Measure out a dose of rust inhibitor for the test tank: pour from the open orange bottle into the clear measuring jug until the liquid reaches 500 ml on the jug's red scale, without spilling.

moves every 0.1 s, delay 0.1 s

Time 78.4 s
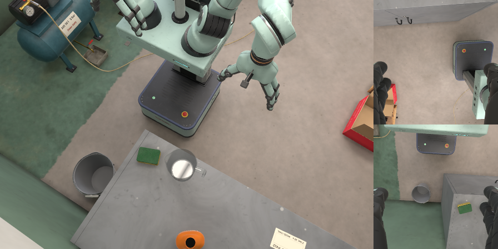C570 R442670407500600500586500450152t500408677i515590678m485590678e416621490 L547688349500600500413500550152t500592677i515409678m485409678e557624437

hold
R503504496499498500500 L499502495499501501500t500496500i500504500m500504500
R509510489498494500500 L497505486497502502500t500493500i500508500m500508500
R517518479496489499500 L496509474495503504500t500490500i500510500m500510500
R524526470495486498500 L494513463494504507500t500490500i500510500m500510500
R529530466493484497500 L492516458492504508500t500491500i500510500m500510500
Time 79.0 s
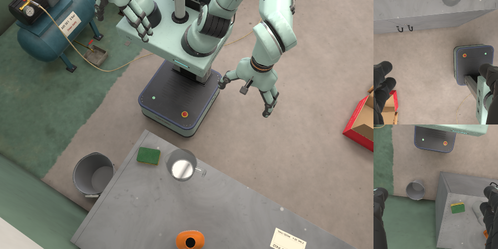C570 R447676401501600496592497460152t500408677i515590678m485590678e418621487 L546691342496600495415499553141t500583677i515419678m485419678e557624434

R532531466492484497500 L491517457491505508500t500493500i500510500m500510500
R533530469492485496500 L492516458491505508500t500494500i500510500m500510500
R535530470492486495500 L492516457491505508500t500494500i500504500m500504500
R536530470491487494500 L492517456491505508500t500493500i500504500m500504500
R537530471491488494500 L491517456490505508500t500501500i500503500m500503500
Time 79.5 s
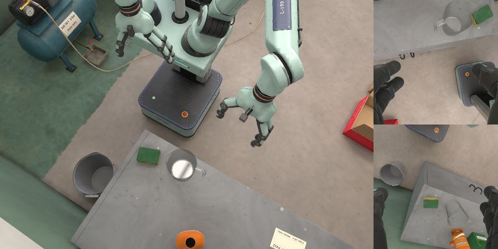C570 R464692384510598485598488487152t500408677i515590678m485590678e423623477 L540699319481597483421495561116t500571677i515432678m485432678e556627421

R537529473490489493500 L492516457490504508500t500491501i500512500m500512500
R538530474490490493500 L493515457491504508500t500501500i500501500m500501500
R538530474489491493500e510506484 L493516456491505508500t500498499
R539530474489492493500 L493516455491505508500
R539530474488493492500 L493515456491504508500
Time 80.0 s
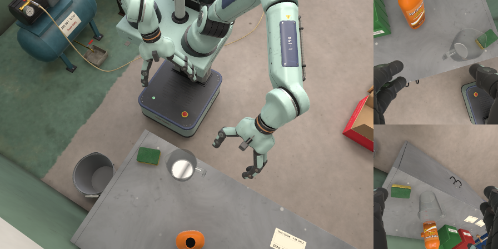C570 R484707369524593472597477508152t500408677i515590678m485590678e428626467 L536708296465590472428494569109t500568677i515436678m485436678e556633405

R537531474488494492500 L493514456491504508500
R535532473487496492500 L492515455491504508500
R534534473486498492500 L493516455491505508500
R531535473484499493500 L494517457491505508500
R526536473483501494500 L492516459491504508500
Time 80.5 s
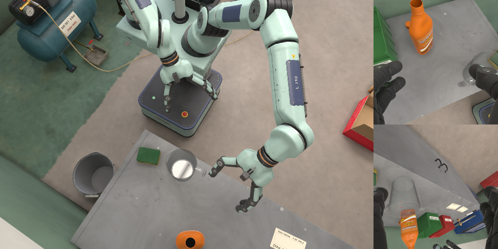C570 R504724354538581456593469521152t500408677i515590678m485590678e433631455 L532716272451579464435494576109t500567677i515435678m485435678e557645387

R519536474483504495500 L491516461491504508500
R510536476483506498500 L490518462490504508500
R502536479483507500500 L490520464490505508500
R494535482483508503500e563518501 L489521469491505508500
R485534485484510506500e567523505 L488519475492504508500
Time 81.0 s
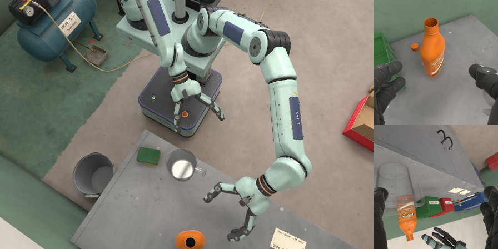C570 R510743341536564432593472523152t500408677i515590678m485590678e452639448 L526725252437566458443498582109t500567677i515435678m485435678e560663370

R479531490484511508500e569527509 L490514484494502506500
R475528495485510510500e568531512 L495509492495501504500
R473523499487509512500e563533515 L497503498
R474519501489509512500e555533515
R480513502492507509500e541527513
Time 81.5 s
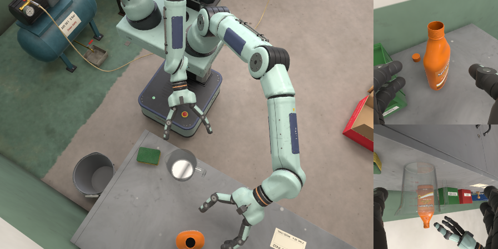C570 R498758337515549414599492512152t500408677i515590678m485590678e483652451 L522731246431557455446500584109t500567677i515435678m485435678e562674364

R487507503494504506500e526519509
R493503502497502503500 L500500500
hold
hold
hold
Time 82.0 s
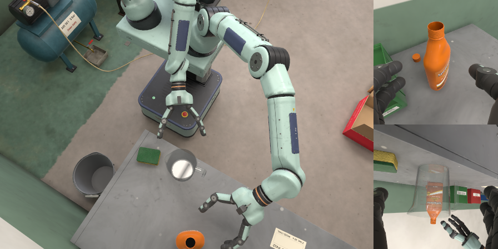C570 R493760337507544410600500507152t500408677i515590678m485590678e495660454 L522730246431557455445500584109t500567677i515435678m485435678e562673364

R500502499 L494506497
R500504498 L488513493t500498500i500501500m500501500
R499507497 L480522489t500495500i500504500m500504500
R499508496 L476527486t500495500
R499509496 L473530485t500496500i500504500m500504500
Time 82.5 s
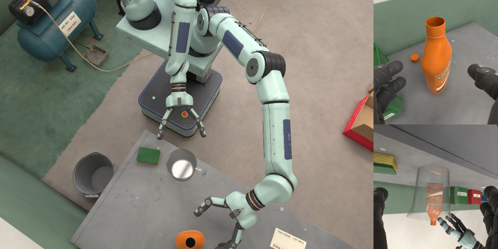C570 R493762336507544410600500507152t500408677i515590678m485590678e495662453 L517737243431557455446500584104t500564677i515437678m485437678e560677362

R499509495 L474530485500500500500i500504500m500504500
R499508496 L476527486t500498500i500504500m500504500
R499506497 L479523488t500498500i500504500m500504500
R499504498 L485516492t500497500i500502500m500502500
R499503499 L491510495t500495500i500505500m500505500
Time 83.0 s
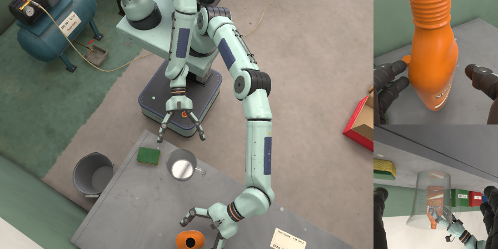C570 R493766334507544410600500507152t500408677i515590678m485590678e496665450 L504751236431557456446499584095t500560676i515443678m485443678e552690354

Lt500501500i500501500m500501500
L498501500t500500501i500501500m500501500
Lt500501500i500498500m500498500
Lt500499500
hold
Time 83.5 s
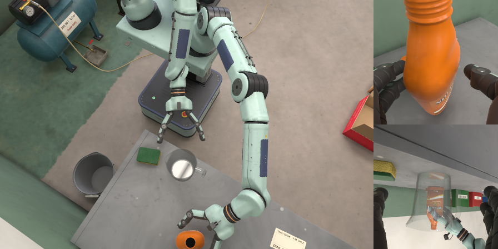C570 R492767334507544410600500507152t500408677i515590678m485590678e496666449 L503753235431557456446500584092t500558677i515444678m485444678e550693352

L500500500t500497500i500504500m500504500
Lt500494500i500508500m500508500
Lt500491500i500511500m500511500
Lt500490500i500511500m500511500
Lt500489500i500511500m500511500
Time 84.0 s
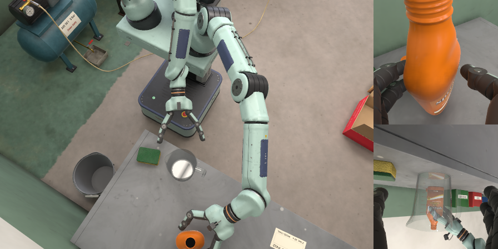C570 R492767334507544410600500507152t500408677i515590678m485590678e496666449 L503753235431557456446500584076t500551677i515452678m485452678e550693352

Lt500489500i500511500m500500499
Lt500498500i500512500m500498500
Lt500501500i500512500
Lt500495499i500503499m500506500
Lt500483496i500508497m500513498
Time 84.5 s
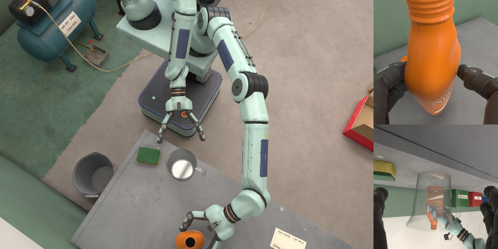C570 R492767334507544410600500507152t500408677i515590678m485590678e496666449 L503753235431557456446500584065t500546677i515464679m485453678e550693352

Lt500474494i500514496m500519497
Lt500474493i500518495m500519496
L501496500t500475494i500519496m500519497
L501491500t500475494m500519497
L500485501497502499500i500518496
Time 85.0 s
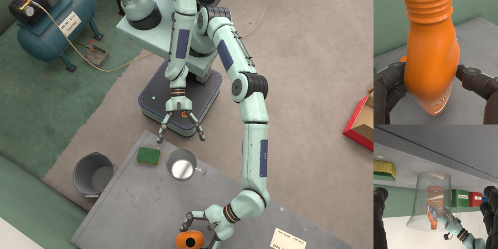C570 R492767334507544410600500507152t500408677i515590678m485590678e496666449 L503753235431558456446500584059t500542676i515464678m485457678e550693352

L499480502493505499500
L498481505489507498500
L498484509487508498500
L498486513485509497500
L496489516485510497500
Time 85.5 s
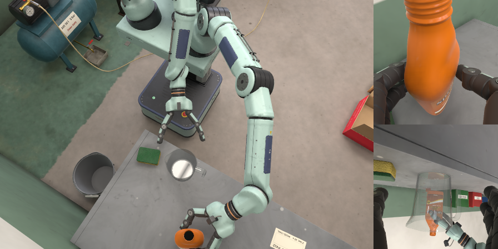C570 R493767334507544410600500507152t500408677i515590678m485590678e496666449 L502746237428552454455515588059t500542676i515464678m485457678e553688355

L494493518485510497500e524492511
L493496519485510498500e524495511
L493497521485509498500e523495511
L492497521485509497500
R500499501 L492497521485510497500
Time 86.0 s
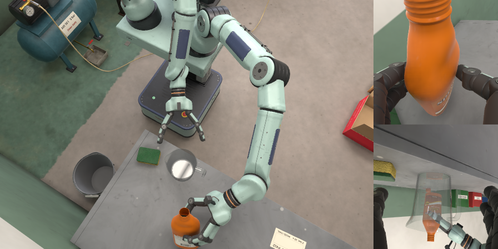C570 R492767334507544410600500507152t500408677i515590678m485590678e496666449 L499744246423544454472542586059t500542676i515464678m485458678e565683361

L493499521485510497500
L494500520485510497500
L493498520485510497500
L492497519485510498500
L493498519484510498500
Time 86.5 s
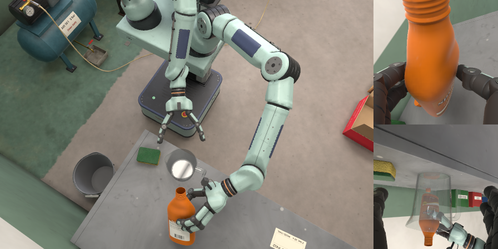C570 R493767334507544410600500507152t500408677i515590678m485590678e496666449 L494744257417536457489565575058t500543676i515465678m485459678e575684365

L494499519484510497500
L493498519484510497500
L492498520486509498500
L493499519487508498500
L494500515489507498500
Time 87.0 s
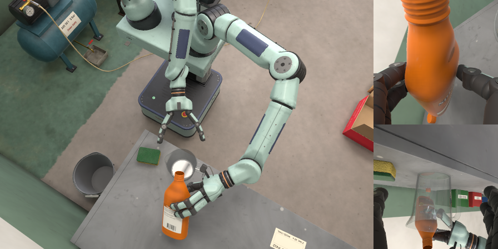C570 R493767334507544410600500507152t500408677i515590678m485590678e496666449 L491744267412530463504583556058t500543676i515465678m485459678e583689368

L496499511493505499500
L497499507496502500500
L499499503497501500500
L500498501
hold
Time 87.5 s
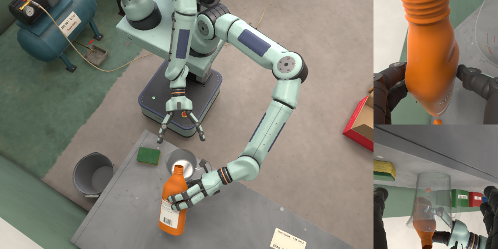C570 R493767334507544410600500507152t500408677i515590678m485590678e496666449 L489745271411528465509587548058t500543677i515465678m485459678e586691370

hold
hold
hold
L500497501
hold
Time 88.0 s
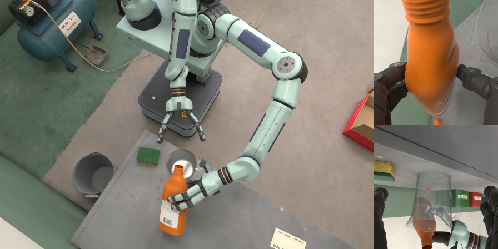C570 R493767334507544410600500507152t500408677i515590678m485590678e496666449 L489745270411528465509587548058t500543677i515465678m485459678e585691370

hold
hold
L500496499495500501500
L500494498490500502500
L501494497486500503500
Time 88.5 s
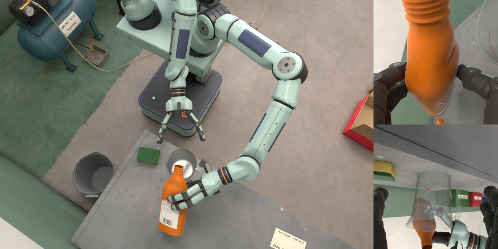C570 R493767334507544410600500507152t500408677i515590678m485590678e496666449 L489744270410526464508589545058t500543677i515465678m485459678e586692370

L500494497484500503500
L500493498483500503500
L499492499483500503500
L500493500486500503500t500473493i500518495m500517496
L500494500489500503500
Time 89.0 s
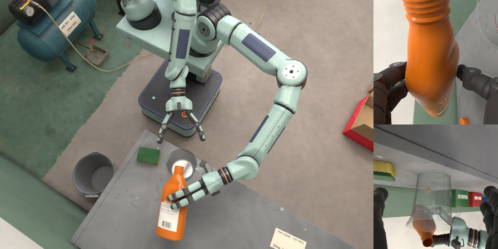C570 R493767334507544410600500507152t500408677i515590678m485590678e496666449 L489741268410512459504598520058t500543677i515465678m485460678e592705371

L500494501492500502500
L500494501493500501500
L499495501495500501500
L499497501497500501500
L499497501497500501500
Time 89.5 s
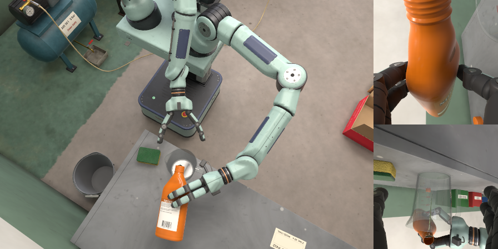C570 R493767334507544410600500507152t500408677i515590678m485590678e496666449 L489739268409505458502600509058t500544677i515466677m485460677e595712372

L500496501
L500497501498500501500
L500497501498500501500
hold
L500497501498500500500
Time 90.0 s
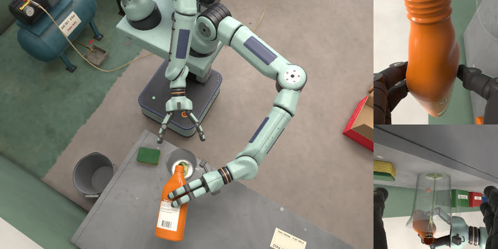C570 R493767334507544410600500507152t500408677i515590678m485590678e496666449 L489739268409503458501600506058t500544677i515466677m485460677e595714372

L500497501498500500500
hold
L500498501498500501500
hold
L500498501498500500500
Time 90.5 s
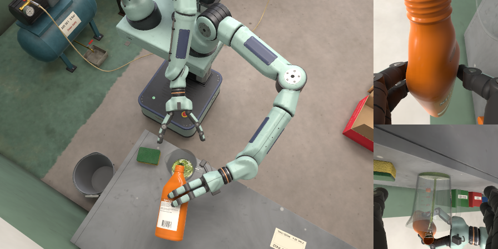C570 R493767334507544410600500507152t500408677i515590678m485590678e496666449 L489739268409503458501600505058t500544677i515466677m485460677e595715373

L499497501498500500500
L499497501
L500497501498500501500
hold
L500497501498500500500
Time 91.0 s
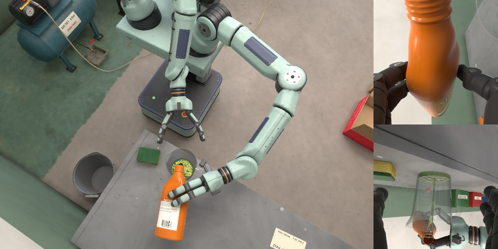C570 R493767334507544410600500507152t500408677i515590678m485590678e496666449 L489738269409501458500600503058t500544677i515466677m485460677e595716373

L499497500498500500500
hold
L500498501498500501500
hold
hold
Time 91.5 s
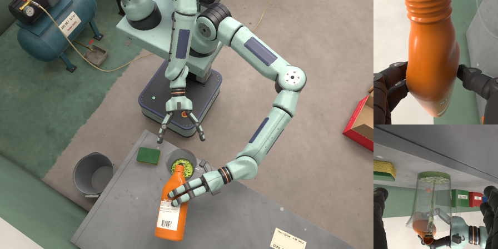C570 R493767334507544410600500507152t500408677i515590678m485590678e496666449 L489738268409500458500600501058t500544677i515466677m485460677e596717373

hold
hold
hold
hold
hold
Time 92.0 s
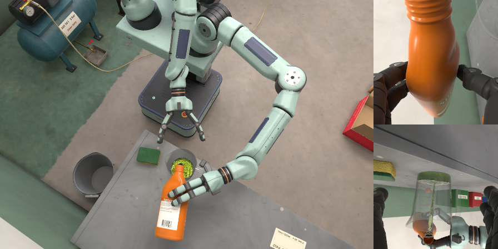C570 R493767334507544410600500507152t500408677i515590678m485590678e496666449 L489738269409500458500600501058t500544677i515466677m485460677e596718373

hold
L500497501498500500500
L500496501497500500500
L500497501497500501500
L499498501497500501500
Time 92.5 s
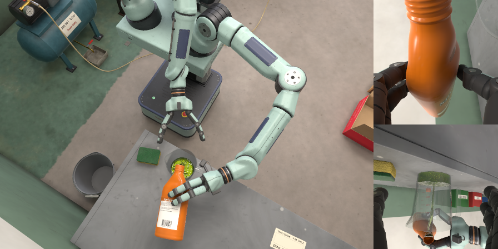C570 R493767334507544410600500507152t500408677i515590678m485590678e496666449 L489737269409500458500600499058t500544677i515466677m485460677e596718373

hold
L500497501498500500500
L500497501
hold
L499498500498500501500
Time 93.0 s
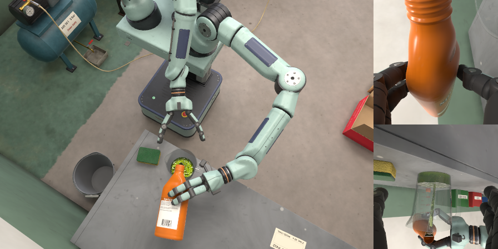C570 R493767334507544410600500507152t500408677i515590678m485590678e496666449 L489737269409498458500600497058t500544677i515466677m485460677e596720373

L499497501
hold
L500498501498500500500
L500498501
hold
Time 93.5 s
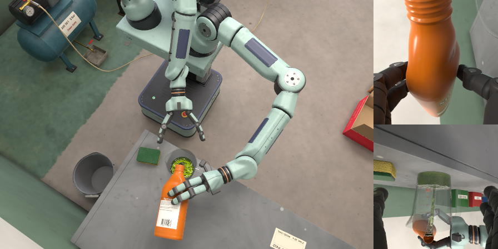C570 R493767334507544410600500507152t500408677i515590678m485590678e496666449 L489737269409497458499600494058t500543677i515466677m485460677e596721373

L500497501498500501500
hold
hold
L500498500498500500500
hold
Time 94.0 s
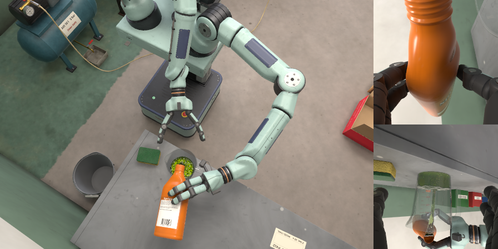C570 R493767334507544410600500507152t500408677i515590678m485590678e496666449 L489736269409496458499600493058t500543677i515466677m485460677e596722373

L500498501
hold
hold
hold
hold
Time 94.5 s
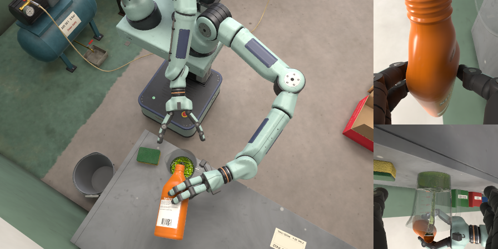C570 R493767334507544410600500507152t500408677i515590678m485590678e496666449 L489736269409495458499600492058t500543677i515466677m485460677e597722374

hold
hold
L499498501499500501500
L499498501498500501500
L500498500
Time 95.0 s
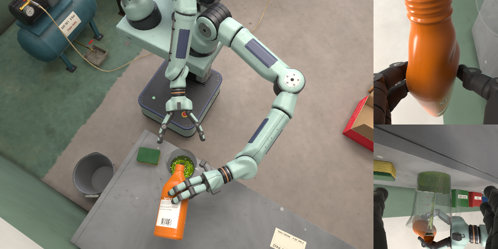C570 R493767334507544410600500507152t500408677i515590678m485590678e496666449 L489736269409494458498600491058t500543677i515466677m485460677e596723374

hold
hold
hold
hold
hold
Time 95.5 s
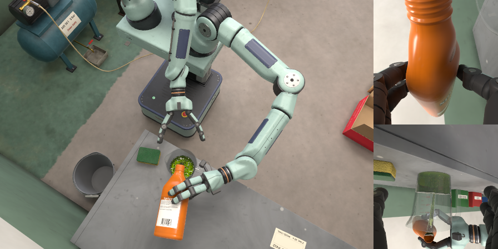C570 R493767334507544410600500507152t500408677i515590678m485590678e496666449 L489736269409494458498599490058t500543677i515466677m485460677e596724374

hold
hold
hold
hold
hold
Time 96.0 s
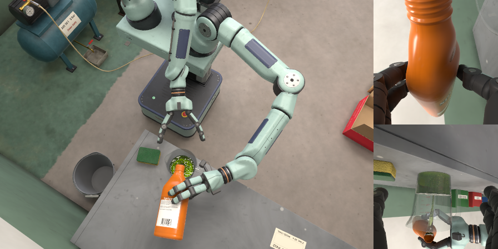C570 R493767334507544410600500507152t500408677i515590678m485590678e496666449 L489736269409494458498599490058t500543677i515466677m485460677e596724374

hold
hold
hold
hold
hold
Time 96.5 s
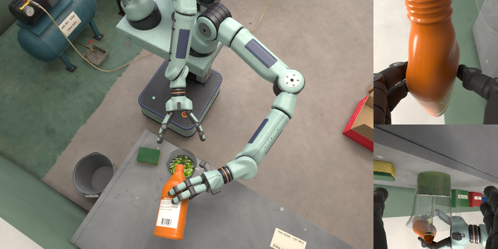C570 R493767334507544410600500507152t500408677i515590678m485590678e496666449 L489736269409494458498599490058t500543677i515466677m485460677e596724374

L500500501501500500500
hold
hold
hold
hold
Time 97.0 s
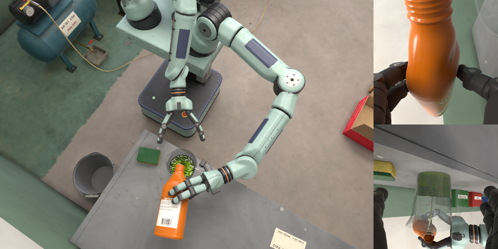C570 R493767334507544410600500507152t500408677i515590678m485590678e496666449 L489736269409494458498600491058t500543676i515466677m485460677e597723374

L499500500503500499500
L499502499506500499500
hold
hold
hold
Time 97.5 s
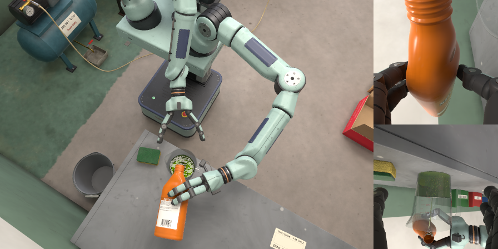C570 R493767334507544410600500507152t500408677i515590678m485590678e496666449 L489737269409498458499600497058t500543676i515466677m485460677e596720373

L500500500
L500500500501500499500
L499503500507500498500
L499506500514500498500
L499507500517500497500
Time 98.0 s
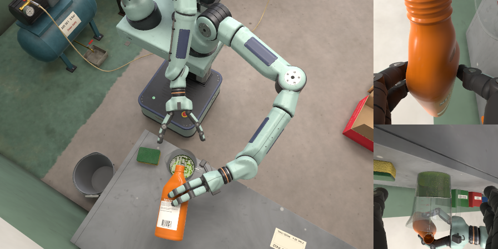C570 R493767334507544410600500507152t500408677i515590678m485590678e496666449 L489738269409502458501600504058t500543676i515466677m485460677e596717373

L500506500518500497500
L500506502517500497500
L501507503517500497500
L501504503515500497500
L501501503512500497500
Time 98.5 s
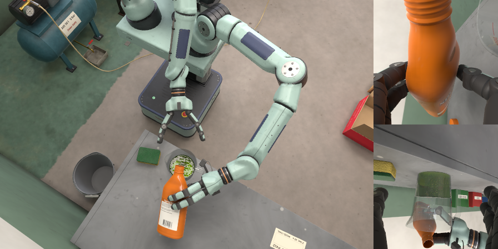C570 R493767334507544410600500507152t500408677i515590678m485590678e496666449 L489743269410520461506593536058t500543676i515466677m485460677e591701371

L500501503509500498500
L500502503507500498500
hold
hold
hold
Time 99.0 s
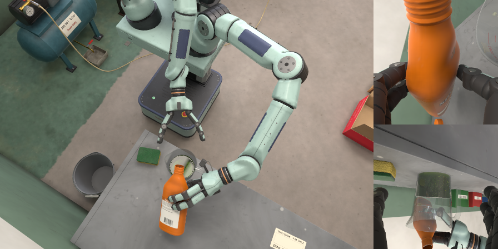C570 R493767334507544410600500507152t500408677i515590678m485590678e496666449 L489744271411528465508587548058t500543676i515466677m485460677e586692370

hold
hold
hold
hold
hold
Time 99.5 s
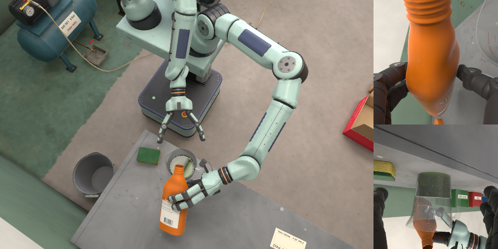C570 R493767334507544410600500507152t500408677i515590678m485590678e496666449 L489744270411528465509587548058t500543676i515466677m485460677e586691370

hold
hold
hold
hold
hold
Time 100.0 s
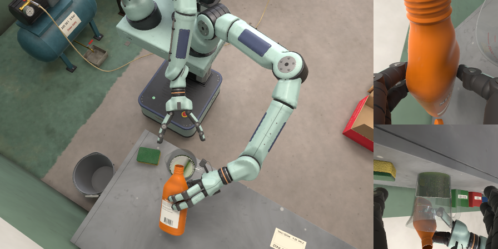C570 R493767334507544410600500507152t500408677i515590678m485590678e496666449 L489744270411528465509587548058t500543676i515466677m485460677e586692370

hold
hold
hold
hold
hold
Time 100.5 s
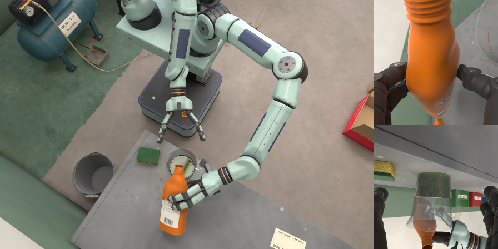C570 R493767334507544410600500507152t500408677i515590678m485590678e496666449 L489744270411528465509587548058t500543676i515466677m485460677e586692370

hold
L501499497501499501500
L503498493504498501500
L505499488508495502500
L507498484511492503500
